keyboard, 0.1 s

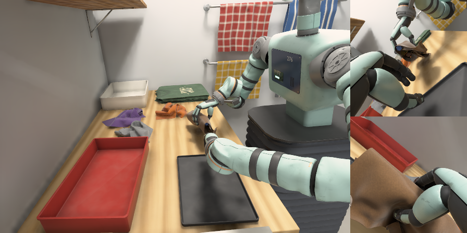R 89 395 760, -28 93 -25, -95 -31 -10, 17, tips 13 23 104, 17 53 105, 3 52 105. L 101 416 590, -6 86 50, 10 50 -86, 24, tips 12 -21 104, 18 -58 105, 4 -58 105. Base. Camera 1258, -2 43 90, 100 5 0

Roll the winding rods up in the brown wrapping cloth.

R> x15
